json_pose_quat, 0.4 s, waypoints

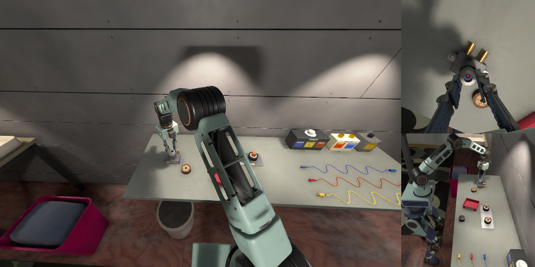R 539 327 100, -2 -1 -100, 70 -72 -1, 30. Base. Camera 4 138 687, 76 3 -65, 3 -100 0
{"arm": {"position": [0.539, 0.327, 0.100], "rotation": [0.000, 0.926, 0.377, -0.009], "gripper": 0.030}, "base": [0.000, 0.000, 0.000]}

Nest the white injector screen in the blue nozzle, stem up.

{"arm": {"position": [0.539, 0.327, 0.091], "rotation": [0.004, 0.926, 0.377, -0.017], "gripper": 0.018}}
